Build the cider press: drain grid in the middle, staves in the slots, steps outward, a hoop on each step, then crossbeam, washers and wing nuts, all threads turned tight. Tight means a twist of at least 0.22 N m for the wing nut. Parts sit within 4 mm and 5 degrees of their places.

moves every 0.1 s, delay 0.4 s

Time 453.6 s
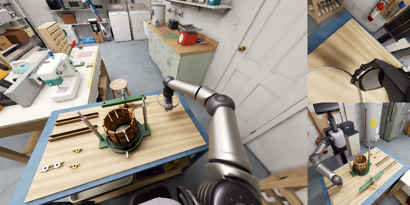C548 R525640365503592539502539408000t515533604i519542602m502541601r492534555e559573310 E484547

hold
R492491499501501500500
R483483500501502500500
R473474500501502500500
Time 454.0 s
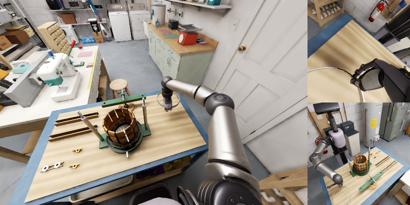C548 R525640365506592540503540408000t515533604i519542602m502541601r492534555e558573310 E484547

R468469499501503500500
R462463497500503500500
R458459496501503500500
R453456493501502500500e470487505
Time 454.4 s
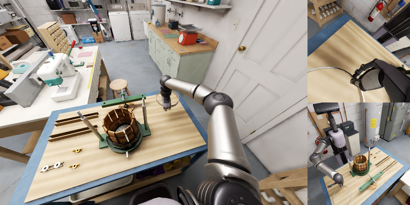C548 R519635365507591540501540408000t515533604i519542602m502541601r492534555e556571311 E484547

R450456489e469486503
R449457485
R449459482501499500500
R449460478501498500500m501501502
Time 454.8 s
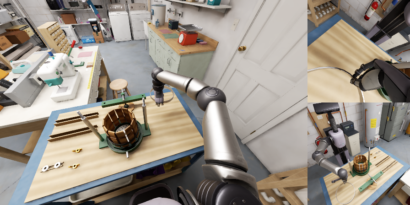C548 R505621364508592539499540408000t515533604i519542602m502541601r492534555e547566312 E484547

R449463475501496500500t502525488m501502502
R449466470500495500500t501526488m501502503
R450468467500494500500t501525488m502500501
R454472464501494500500m502495498e473488494
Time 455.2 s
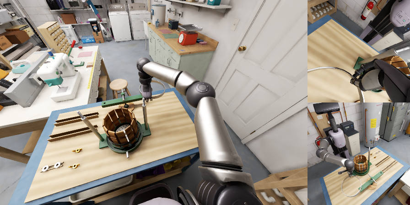C548 R490609359508591540499540408000t515533604i519542602m502542602r492534555e536560312 E484547

R458476462501494500500t505524488m502491495
R464481460501494500500
R469484459501495500500
R474488458500495500500
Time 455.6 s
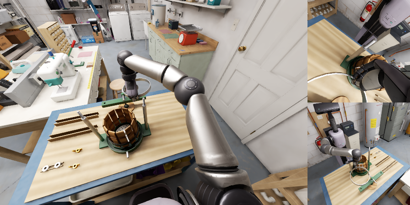C548 R473598349505592540505539408000t512534604i519542602m504547605r492534555e525555310 E484547

R479491457
R484495453500497500500
R488498450e504495499
R492501448
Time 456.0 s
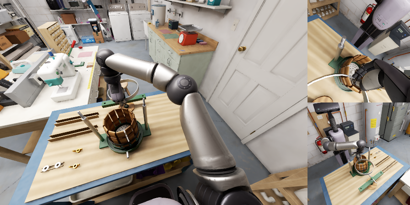C548 R461593335503592540511540409000t512535604i519542602m506547605r492534555e520551308 E484547

R495503450
R498505455
R500506461t506524488m498494496
R501507469m498490494
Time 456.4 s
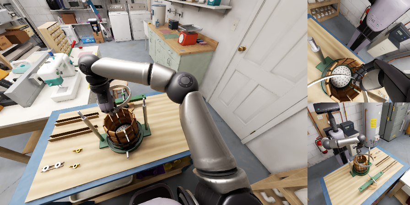C548 R456592319502592540514539409000t512535604i519542602m506547605r492534555e520549307 E484547

R501507477t507523488m498487492
R501510485
R501514490t507523488m499487492
R501518495t507524488
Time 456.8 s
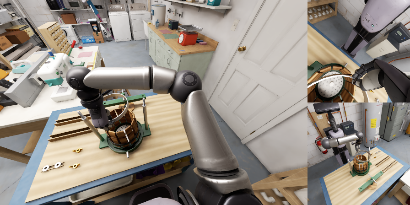C548 R456595305502592540514539409000t512535604i519542602m505547604r492534555e522547307 E484547

R500519497e501511505
R500513499e501510504
Re501505502
R500501499501500501500
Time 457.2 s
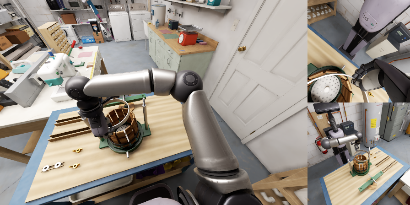C548 R456599301502592540514539409000t513534604i519542602m507546604r492534555e522548307 E484547

hold
hold
R499498499501501501500
R499498499501502501500
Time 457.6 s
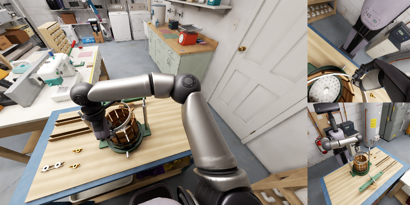C548 R456603301502592540514539409000t513534604i519541602m507545603r492534555e522551308 E484547

R499498499501504502500
R499498499500505502500
R499499499500506503500
R499499499501506503500
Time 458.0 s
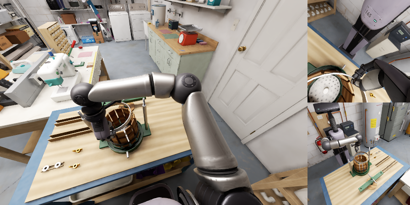C548 R456603301502592540512539409000t514534604i519541602m507545603r492534555e523551308 E484547

R500499499501507503500
R499498499501506502500
R499498498501506502500
R499498498501506502500
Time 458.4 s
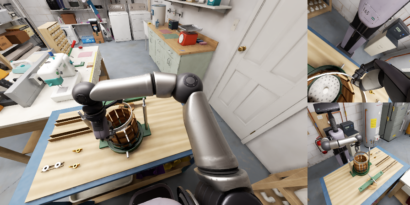C548 R456603301501592540504539408000t514533604i519542602m507545603r492534555e524550308 E484547

R499499499501506503500
R500499499501506503500
R500499499501505502500
R500498499501504501500
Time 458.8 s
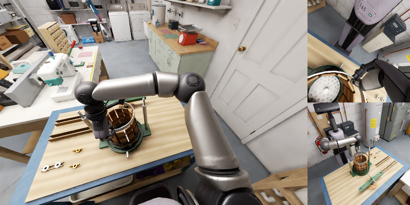C548 R456603301502592540497540408000t515533604i519542602m507545603r492534555e525550308 E484547

hold
hold
hold
R500499498501499500500
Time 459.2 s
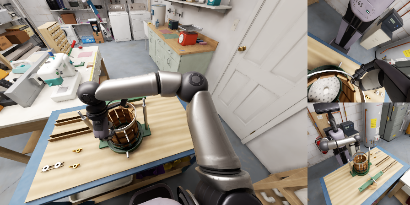C548 R456603301502592540491540409000t515533604i519542602m507545603r492534555e527550308 E484547

R500499498501498499500
R500500498501496499500
R500500499501495498500
R500500499501495498500
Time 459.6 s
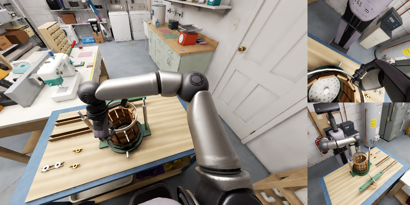C548 R456603301502592540490540409000t516533604i519542602m507544603r492534555e527550308 E484547

R500500499500495497500
R500500498500495498500
R500500498500495498500
R501499498501496498500
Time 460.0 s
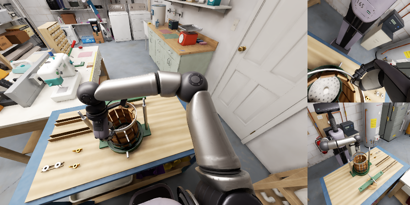C548 R456603301502592540495540408000t516533604i519542602m507544603r492534555e526550308 E484547

hold
hold
R499499499501499500500
hold
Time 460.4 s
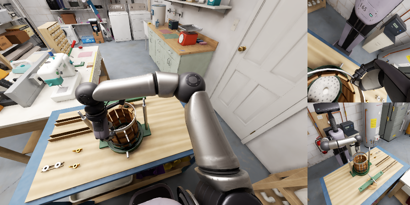C548 R456604301502592539502539408000t516533604i519542602m507544603r492534555e525550308 E484547

hold
hold
R501502498500499500500
R501506498500498500500
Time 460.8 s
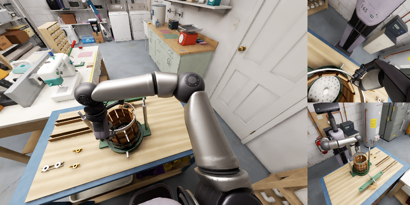C548 R456604301502592540503539408000t516533604i519542602m507544603r492534555e524550308 E484547

R501509499
R500509499
R500508499501499500500
R500507499e501508503
R500507499e501508503
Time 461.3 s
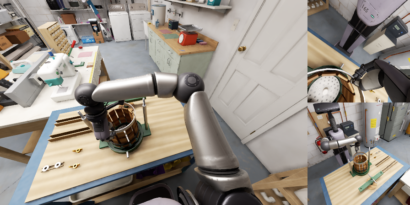C548 R456605301501592539504539408000t516533604i519542602m507544603r492534555e524551309 E484547

R500506499e500506502
Re500501500
hold
R500499498
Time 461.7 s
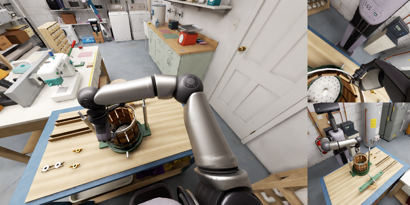C548 R456608301501592539505539408000t516533604i519542602m507544603r492534555e524553309 E484547

hold
hold
hold
hold
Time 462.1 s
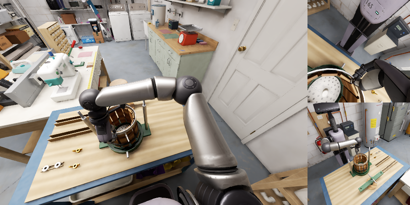C548 R456610301501592539505539408000t516533604i519542602m507544603r492534555e524554310 E484547

hold
R500500499
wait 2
R500500499500500500500t501513495i499494497m499499500
Rt500501500i500499500m500499500
Rt500499500i500501500m500501500
R500500500t500498500i500503500m501503500
Rt500497499i500504500m501505500
Rt500492500i501506501m501509501
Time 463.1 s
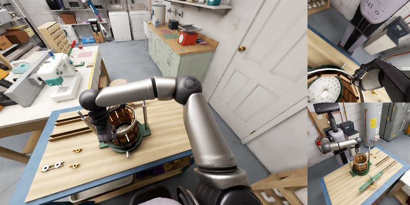C548 R456610301501592539505539408000t515532604i520542602m507545603r492534555e524554310 E484547

Rt499483500i501521502m500513502
Rt498478500i501532501m500522502
Rt498473500i499533501m499524502
Rt499473498i499527499m498526501
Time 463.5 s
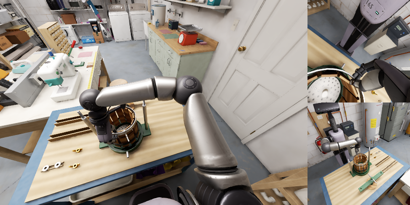C548 R456610301501592539505539408007t515528604i520547603m508549603r492534555e524554310 E484547

Rt499481498i499514499m498519500
Rm498514499
Rt500495499i500501500
Rt500498500
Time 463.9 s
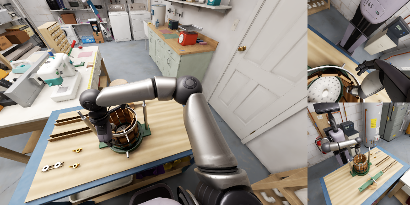C548 R456610301501592539505539408058t513505605i521579605m507572606r492534555e524554310 E484547

hold
hold
hold
R500494495
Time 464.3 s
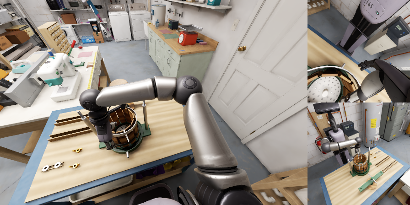C548 R456610301501592539505539408080t513490603i520589604m505589605r492534555e524554310 E484547

R500489492
R500489492
hold
hold
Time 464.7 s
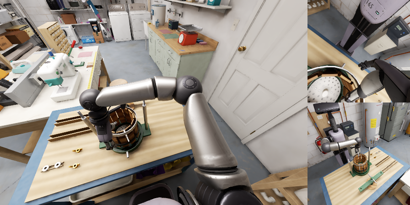C548 R456610301501592539505539408080t513489603i520589604m505589605r492534555e524553310 E484547

hold
hold
Ri499500500m500495501
Ri497500500m499472496
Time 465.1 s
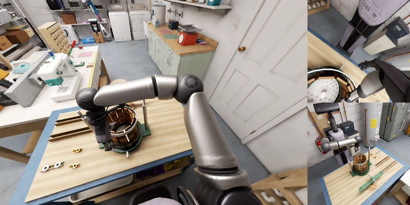C548 R456607299501592539505539408080t513490603i520589604m505589605r492534555e525552309 E484547

Ri494500500m499453478
Ri494500500m500455463
Rm502474465
Rm502491479
hold
Rm500499495
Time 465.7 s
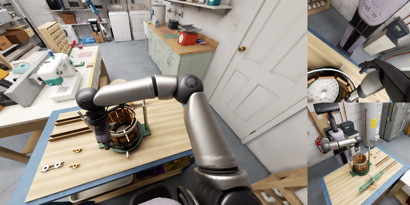C548 R456607299501592539505539408069t513490603i516589604m503553595r492534555e525552309 E484547

R499498499
R499490499
R500482499
R500483499
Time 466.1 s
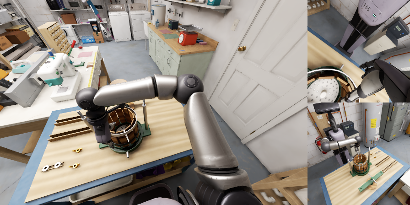C548 R456607299501592539505539408060t513490603i513589604m505537566r492534555e525552309 E484547

R500490499
hold
hold
hold
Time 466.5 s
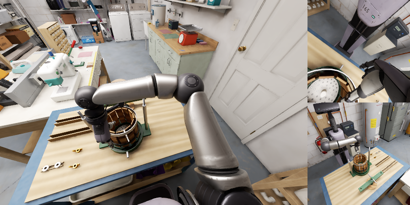C548 R456603299501592539505539408060t513490603i513589604m505536563r492534555e525550308 E484547

B499500505
B495501519
B491501537
B487501552
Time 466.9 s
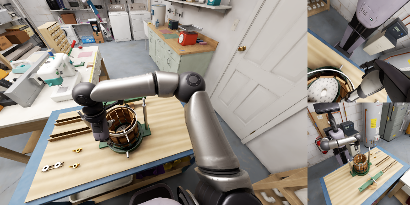C548 R456602299501592539505539408060t513490603i513589604m505536563r492534555e525550308 E484547

B485501557
B486502553
R500499499 B490501540
B495500522
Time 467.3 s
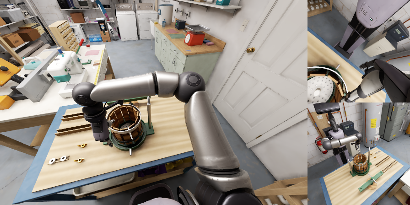C548 R456602299501592539505539408060t513490603i513589604m505536563r492534555e525550308 E484547

B498500514
B497502523
B494503542
B491503555
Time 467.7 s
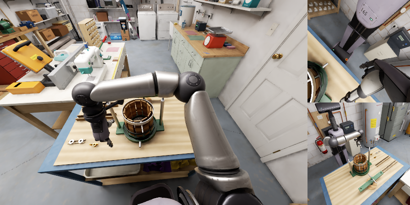C547 R456602299501592539505539408060t513490603i513589604m505536563r492534555e525550309 E484547

B490503558
B491503550
B494502535
B498501517
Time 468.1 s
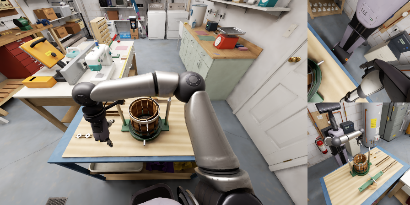C548 R456602299501592539505539408060t513490603i513589604m505536563r492534555e525550308 E484547

B499500515
B498501528
B496502547
B495503556
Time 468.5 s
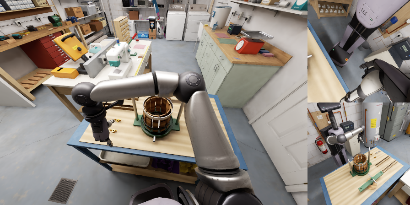C547 R456602299501592539505539408060t513490603i513589604m505536563r492534555e525550309 E484547

B495503555
B496503545
B498502528
B500501515
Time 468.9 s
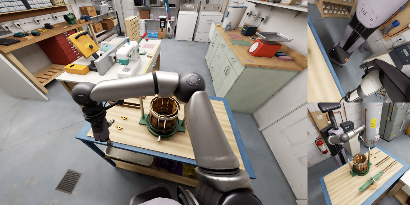C548 R456602299501592539505539408060t513490603i513589604m505536563r492534555e527550308 E484547

B500500519
B500500535
B499501551
B499501557
